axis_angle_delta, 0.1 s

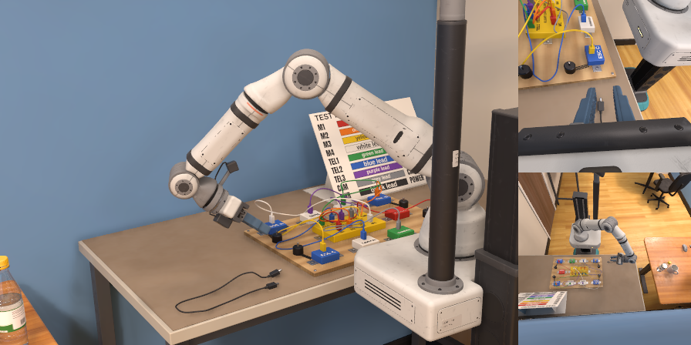R 337 339 947, -25 -76 -61, -96 12 25, 24. Base. Camera -1082 1056 1576, 85 -43 -29, -46 -89 -3

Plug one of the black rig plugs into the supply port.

position: -0.7 2.0 -4.4; rotation: -0.46 -0.84 0.28 11.7
base: 0.0 0.0 0.0
